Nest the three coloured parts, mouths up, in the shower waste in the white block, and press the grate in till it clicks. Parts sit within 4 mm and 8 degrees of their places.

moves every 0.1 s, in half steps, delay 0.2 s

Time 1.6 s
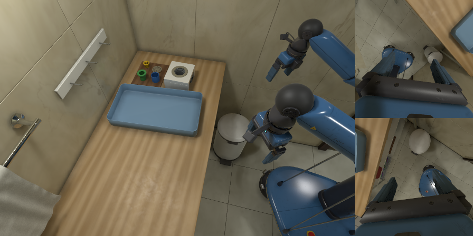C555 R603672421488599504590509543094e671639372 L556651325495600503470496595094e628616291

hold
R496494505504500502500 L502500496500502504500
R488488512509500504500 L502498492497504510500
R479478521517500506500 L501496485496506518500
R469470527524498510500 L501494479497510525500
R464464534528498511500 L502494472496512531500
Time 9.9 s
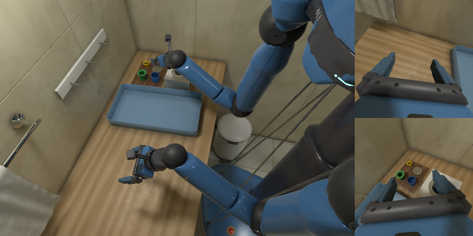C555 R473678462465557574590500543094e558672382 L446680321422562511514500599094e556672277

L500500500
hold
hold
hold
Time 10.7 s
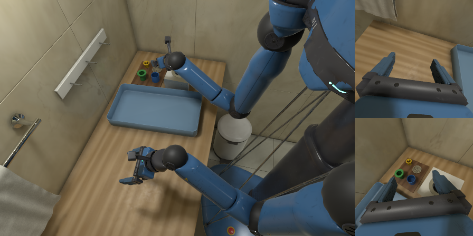C555 R472681463466560572591500542094e556676383 L446682321422562511514500599094e555676277

R483542516469506487460
R481544515467504486460
R481544517466504488460
R481542517468506489460
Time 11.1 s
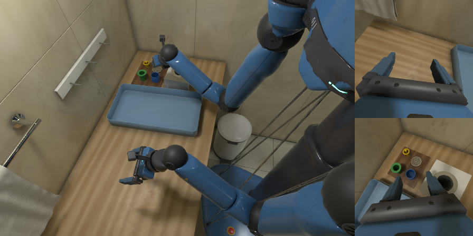C555 R468689466474577558592501539056e546674390 L446682321422562511514500599094e555676277

R481542515469506487473
R481542515467504486500
R481542517467504486500
R481542515468506489500
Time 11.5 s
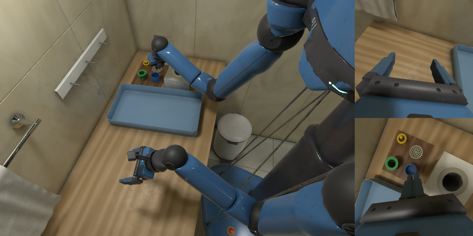C555 R464699470485591538594501535004e535669400 L446682321422562511514500599094e555676277

R483538516469506490500
R484534515472504489500
R487526509478502491500
R493516505485502495500 L500500500
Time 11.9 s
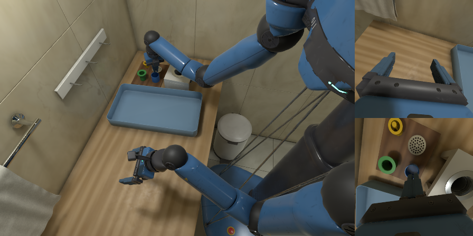C555 R460708474495599514595500531004e524661412 L446682321422562511514500599094e555676277

R496506503
hold
hold
hold
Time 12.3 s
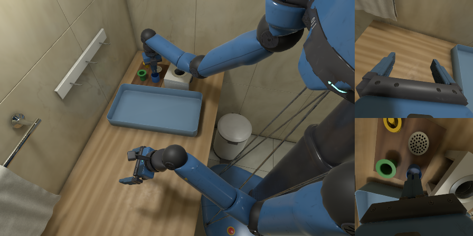C555 R458712475499600505595500530004e518654419 L446682321422562511514500599094e555676277

hold
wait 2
R501512498496500498500
R501524498492500498500
R502528501492500498500
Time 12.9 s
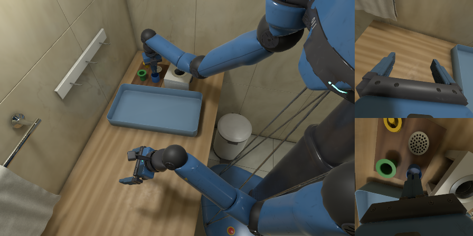C555 R458712475499600505595500530004e518654419 L446682321422562511514500599094e555676277

R502524501
R500522500498500499500
R500520500500500500515
R500512500
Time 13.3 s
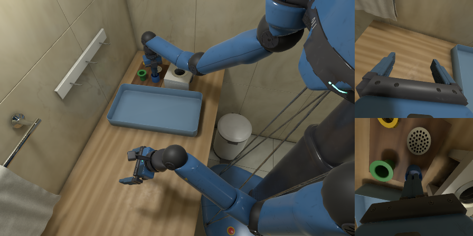C555 R458717475500600500595500530004e517651421 L446682321422562511514500599094e555676277

hold
R500500500
hold
hold
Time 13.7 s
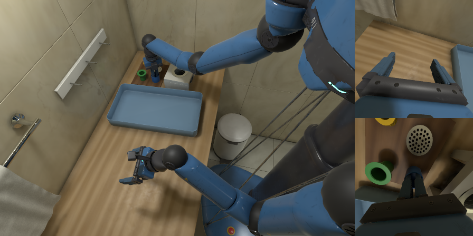C555 R458720475500600500595500530014e517651421 L446682321422562511514500599094e555676277

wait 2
R500484500
R500464500
R500440500502500501500
R504424500504500502500
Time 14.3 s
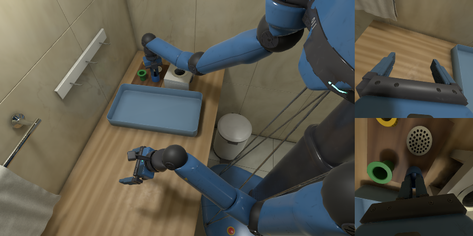C555 R458718475500600500595500530015e517651421 L446682321422562511514500599094e555676277

R517420497506502501500
R535426497508502502500
R559448493508500502500
R580474490506500501500
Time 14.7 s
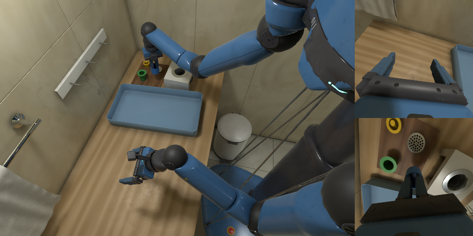C555 R460702475499600505596500529015e519654419 L446682321422562511514500599094e555676277

R590494488504500500500
R594502490504502500500
R587506491506502501500
R578508491
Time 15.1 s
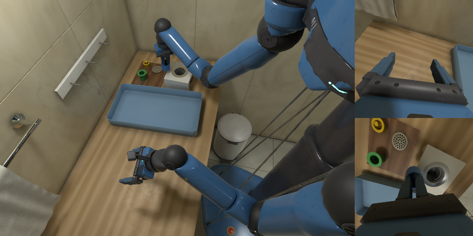C555 R475696473497600509596500529015e530663413 L446682321422562511514500599094e555676277

R559506493502500501500
R540504495502500501500
R519502498
R504500500501500498500
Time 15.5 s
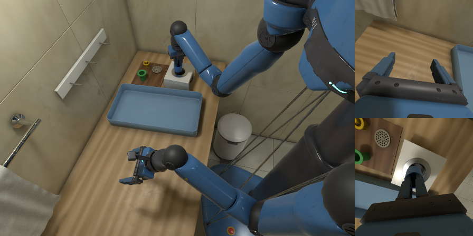C555 R493697471496599513596501529015e541669406 L446682321422562511514500599094e555676277

R500500500
hold
hold
hold
